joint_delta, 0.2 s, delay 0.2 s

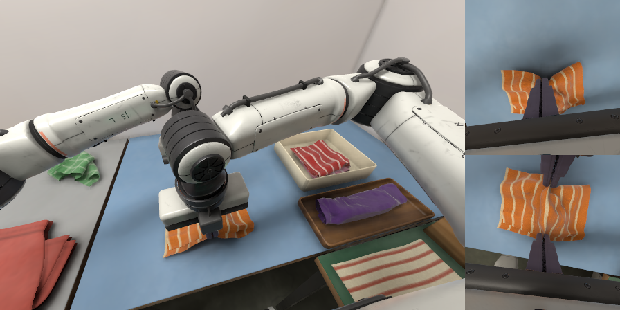R joints 98 18 -90 122 93 -89 101, 321 -20 65, 10 0 -100, 5 -100 0, 2. L joints 88 8 -81 80 -86 100 75, 439 -12 63, -14 -1 -99, 4 -100 0, 2. Torso joints 220. Base. Head -15 42. Camera 151 -22 436, 72 -19 -67, -26 -97 0

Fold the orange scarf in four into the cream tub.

R508505527494519479484501 L525494499479525510497498 T501 B500500500 E500500
